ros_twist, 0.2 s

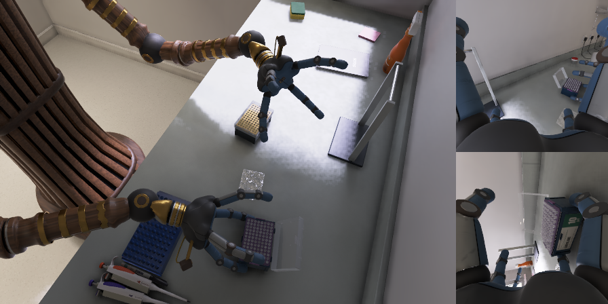R 971 -173 93, 95 23 -19, -30 66 -69, 184, tips 0 -104 179, 100 6 180, 6 100 180, -104 0 179. L 970 150 240, 78 -63 -2, -43 -56 71, 195, tips 0 137 159, 137 0 162, 0 -137 162, -138 0 162. Camera 1002 -413 823, -22 50 -84, 91 42 1

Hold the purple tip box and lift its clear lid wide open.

right_twist: {linear: {x: 0.000, y: 0.000, z: 0.000}, angular: {x: 0.00, y: 0.00, z: 0.00}}
right_gripper: {position: 0.169}
right_thumb: {thumb_x: 0.000, thumb_y: 0.000, thumb_z: 0.000}
right_index: {index_x: 0.005, index_y: -0.004, index_z: 0.000}
right_middle: {middle_x: -0.010, middle_y: 0.005, middle_z: 0.000}
right_ring: {ring_x: 0.000, ring_y: 0.000, ring_z: 0.000}
left_twist: {linear: {x: 0.000, y: 0.000, z: 0.000}, angular: {x: 0.00, y: 0.00, z: 0.00}}
left_gripper: {position: 0.195}
left_thumb: {thumb_x: 0.000, thumb_y: 0.000, thumb_z: 0.000}
left_index: {index_x: 0.000, index_y: 0.000, index_z: 0.000}
left_middle: {middle_x: 0.000, middle_y: 0.000, middle_z: 0.000}
left_ring: {ring_x: 0.000, ring_y: 0.000, ring_z: 0.000}
